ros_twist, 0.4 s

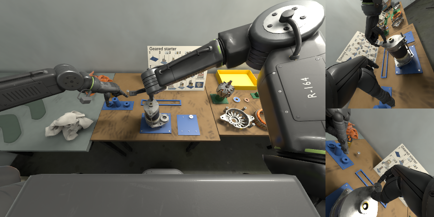R 478 58 209, -1 -1 -100, 99 17 -1, 16, tips 14 20 105, 13 60 105, 5 38 53, -8 34 48, -18 34 43. L 447 219 216, 0 0 -100, -57 82 0, 59, tips 13 9 104, 13 -87 104, 5 -37 62, -8 -34 55, -18 -33 50. Base. Head 0 56. Camera 124 3 627, 56 0 -83, 0 -100 0

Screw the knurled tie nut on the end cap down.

right_twist: {linear: {x: -0.002, y: 0.000, z: -0.003}, angular: {x: -0.02, y: 0.02, z: 1.69}}
right_gripper: {position: 0.018}
right_thumb: {thumb_x: -0.001, thumb_y: -0.005, thumb_z: 0.000}
right_index: {index_x: 0.000, index_y: -0.003, index_z: 0.000}
right_middle: {middle_x: 0.000, middle_y: -0.003, middle_z: 0.013}
right_ring: {ring_x: 0.000, ring_y: 0.001, ring_z: 0.011}
right_little: {little_x: -0.001, little_y: 0.000, little_z: 0.011}
left_twist: {linear: {x: 0.000, y: -0.001, z: 0.000}, angular: {x: 0.00, y: 0.00, z: 0.00}}
left_gripper: {position: 0.058}
left_thumb: {thumb_x: 0.000, thumb_y: 0.000, thumb_z: 0.000}
left_index: {index_x: 0.000, index_y: 0.000, index_z: 0.000}
left_middle: {middle_x: 0.000, middle_y: 0.000, middle_z: 0.000}
left_ring: {ring_x: 0.000, ring_y: 0.000, ring_z: 0.000}
left_little: {little_x: 0.000, little_y: 0.000, little_z: 0.000}
cmd_vel: {linear: {x: 0.000, y: 0.000}, angular: {z: 0.000}}
head: {pan: 0.00, tilt: 0.00}
